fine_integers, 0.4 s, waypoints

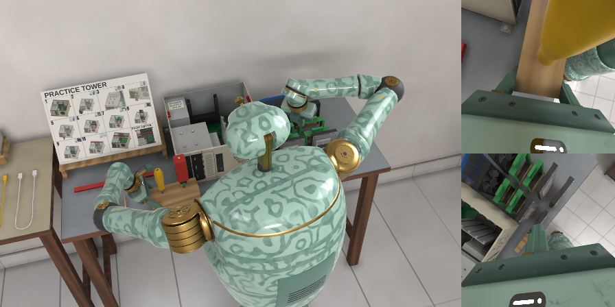R 386 -338 1080, 20 -28 -94, -82 -58 0, 0. L 540 203 824, -9 -52 -85, -98 18 0, 70. Base. Camera -684 432 2238, 65 -29 -70, -46 -88 -6
38649,-33796,107968,26200,-13532,4601,0,53953,20307,82401,17109,-20569,4873,6992,0,0,0

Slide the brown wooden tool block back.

38631,-33818,107966,26202,-13534,4609,0,53971,20220,82376,17098,-20530,4867,9591,-4,-1,-1
